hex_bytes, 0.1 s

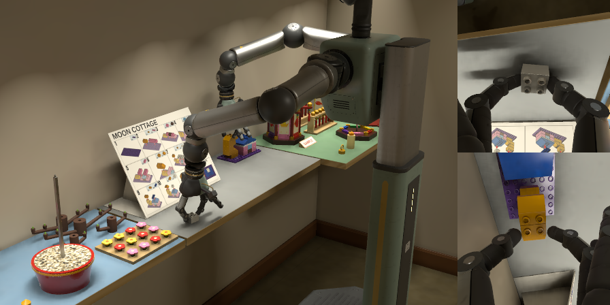R 2 710 2351, 6 100 -3, 80 -6 -59, 31, tips 0 -25 144, 23 86 142, 0 25 146, -23 81 144. L -114 794 1740, -7 98 16, -74 5 -67, 26, tips 0 23 145, 23 -101 131, 0 -20 146, -23 -100 131. Base. Camera 1603, 0 32 95, 100 0 0

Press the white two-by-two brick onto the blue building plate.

84F863786800800800B468007F37FD80082C7E08008008008008357DF7A977B7A48017FF7F3EC28007E37E980082081C8008167E6800816812800800800
